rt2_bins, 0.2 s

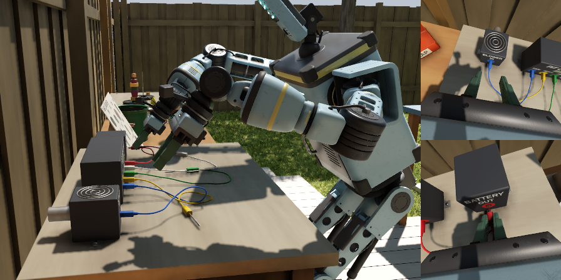R 700 -109 899, 62 1 -79, -1 -100 -2, 12. L 648 452 1009, 62 0 -79, 0 -100 -1, 40. Base. Camera 688 1341 1281, -17 -96 -25, -99 17 0

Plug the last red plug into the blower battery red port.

0 132 128 128 128 128 128 255 128 128 128 128 128 128 163 128 128 128
